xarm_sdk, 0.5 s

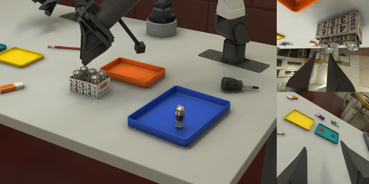R 273 -316 117, 92 18 -35, 36 -73 58, 75. L 451 102 76, 61 -44 -66, 59 81 1, 28. Camera 1183 859 506, -70 -56 -45, -63 78 0
right.set_servo_cartesian([273.5, -316.0, 117.0, 120.7, -47.3, 77.3])
right.set_gripper_position(850)
left.set_servo_cartesian([451.2, 101.8, 76.2, 179.2, 49.0, 143.1])
left.set_gripper_position(319)

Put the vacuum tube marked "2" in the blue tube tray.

left.set_servo_cartesian([450.5, 100.7, 67.5, 179.1, 49.1, 143.0])
left.set_gripper_position(322)
